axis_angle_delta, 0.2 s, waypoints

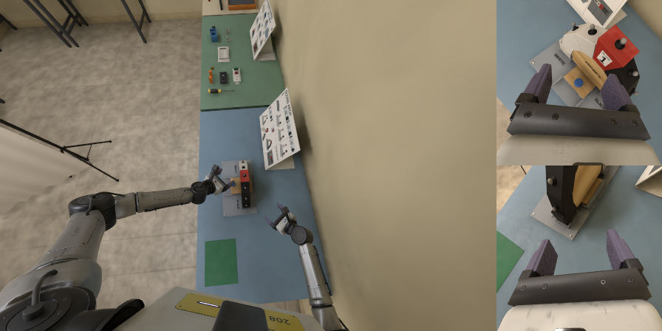R 324 -98 960, 48 66 -58, 81 -59 0, 80. L 448 169 1002, 67 -44 -60, -55 -83 0, 80. Base. Head 10 68. Camera 216 10 1803, 37 7 -93, 17 -98 0

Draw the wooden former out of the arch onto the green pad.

right position: -0.1 -0.1 -0.1
left position: -1.0 -0.2 -7.0; rotation: -0.07 -0.08 -0.99 14.7
base: 0.0 0.0 0.1
head: 0.0 -0.2
